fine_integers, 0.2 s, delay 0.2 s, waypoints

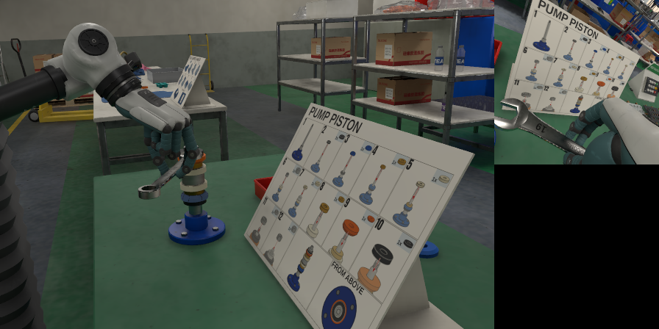R 427 -437 993, 6 1 -100, 81 -59 4, 14, tips 15 31 124, 25 60 126, 6 61 125, -10 43 56, -22 42 51. Base. Camera 265 -1150 1209, 36 89 -29, 92 -39 -4
42691,-43713,99283,27852,14190,917,1406,1489,3122,12446,2495,5996,12620,563,6060,12529,-1044,4276,5571,-2212,4150,5058,0,0,0

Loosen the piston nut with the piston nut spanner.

39917,-39496,100483,29472,10276,706,11,1871,5800,11440,2173,4517,12086,520,4879,12015,-970,4220,5597,-2174,4149,5046,-1,5,0
